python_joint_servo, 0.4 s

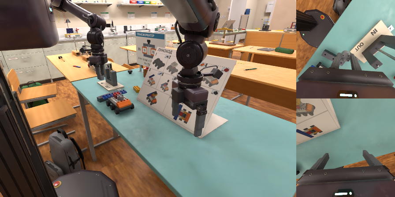R joints 85 58 -106 98 -71 -5 129, 458 -303 112, 0 0 -100, 0 -100 0, 110. L joints 86 78 -116 132 -68 -20 100, 288 288 108, 0 1 -100, 64 77 1, 30. Torso joints 772. Base. Camera 190 -657 402, 34 83 -44, 92 -39 -2
right.servo_j([1.488, 1.017, -1.845, 1.710, -1.234, -0.090, 2.255])
right.gripper.move(0.110)
left.servo_j([1.505, 1.364, -2.025, 2.300, -1.179, -0.356, 1.742])
left.gripper.move(0.030)
torso.move(0.772)
base.move(0.000, 0.000, 0.000)

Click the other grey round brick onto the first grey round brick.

right.servo_j([1.489, 1.020, -1.844, 1.715, -1.235, -0.090, 2.256])
left.servo_j([1.522, 0.873, -1.964, 2.258, -1.252, -0.295, 1.902])
left.gripper.move(0.000)
torso.move(0.771)
